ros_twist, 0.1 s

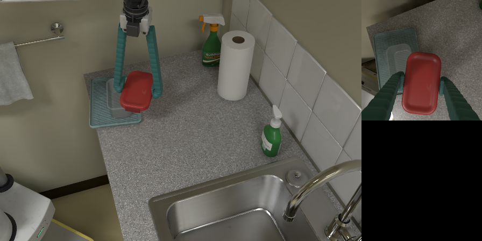R 443 523 133, -13 8 -99, 94 32 -10, 96. Camera 979 -234 955, -31 61 -73, 90 45 0

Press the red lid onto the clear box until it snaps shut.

twist: {linear: {x: -0.177, y: 0.015, z: 0.001}, angular: {x: -0.03, y: 0.08, z: 0.67}}
gripper: {position: 0.084}
